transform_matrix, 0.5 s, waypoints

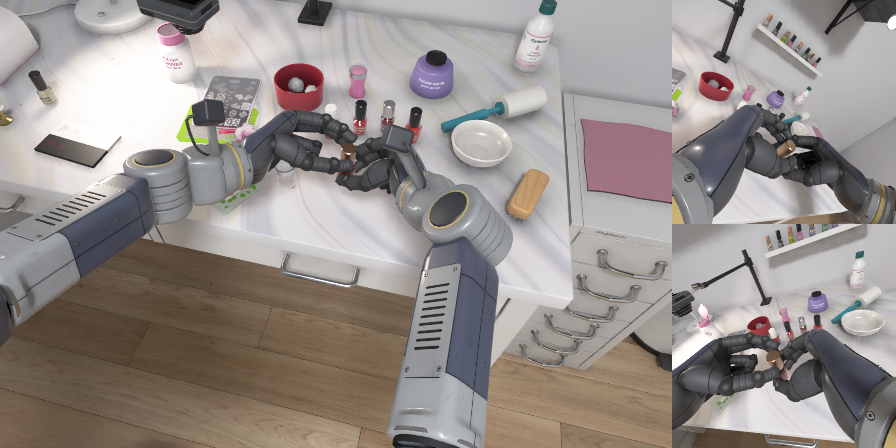R 607 -283 103, 17 78 -60, 98 -21 1, 17, tips 14 30 124, 24 62 126, 6 62 124, -10 43 56, -22 42 51. L 607 -275 136, 18 -94 -30, -98 -18 0, 27, tips 15 -26 125, 24 -68 126, 7 -68 126, -10 -40 66, -21 -39 60. Camera 168 -367 585, 58 13 -81, 24 -97 1
right matrix: 0.117 0.978 0.173 0.607 0.588 -0.209 0.782 -0.283 0.801 0.010 -0.599 0.103; gripper: 0.017; thumb: 0.014 0.030 0.124; index: 0.024 0.062 0.126; middle: 0.006 0.062 0.124; ring: -0.010 0.043 0.056; little: -0.022 0.042 0.051
left matrix: 0.055 -0.983 0.176 0.607 -0.293 -0.184 -0.938 -0.275 0.954 0.000 -0.298 0.136; gripper: 0.027; thumb: 0.015 -0.026 0.125; index: 0.024 -0.068 0.126; middle: 0.007 -0.068 0.126; ring: -0.010 -0.040 0.066; little: -0.021 -0.039 0.060

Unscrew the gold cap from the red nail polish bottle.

right matrix: 0.018 0.998 0.054 0.607 0.613 -0.053 0.788 -0.283 0.790 0.019 -0.613 0.103; gripper: 0.003; thumb: 0.016 0.044 0.120; index: 0.023 0.056 0.124; middle: 0.006 0.056 0.122
left matrix: 0.013 -1.000 0.028 0.607 -0.304 -0.030 -0.952 -0.275 0.953 0.004 -0.304 0.137; gripper: 0.028; thumb: 0.015 -0.025 0.124
